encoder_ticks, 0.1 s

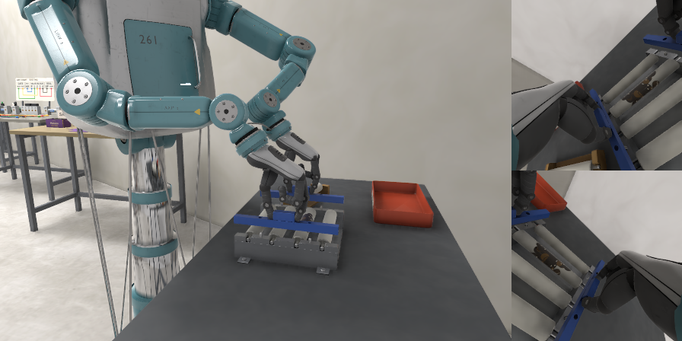R joints 32 3 -42 68 14 -54 13, 521 -24 107, 1 0 -100, 90 43 1, 23, tips 15 20 124, 14 72 125, 6 44 68. L joints 61 29 -107 97 21 -79 117, 433 158 103, 0 0 -100, -90 -43 0, 24, tips 15 -19 124, 16 -72 125, 6 -44 68. Torso joints 523. Base. Camera 933 -566 359, -65 72 -24, 74 67 0
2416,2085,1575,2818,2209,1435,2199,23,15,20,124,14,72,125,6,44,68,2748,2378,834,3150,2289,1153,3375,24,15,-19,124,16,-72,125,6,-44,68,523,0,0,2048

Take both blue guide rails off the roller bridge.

2432,2122,1592,2841,2257,1416,2167,8,17,47,117,19,45,116,6,44,65,2767,2414,835,3207,2297,1131,3372,9,17,-47,117,20,-44,116,6,-44,65,522,0,0,2048
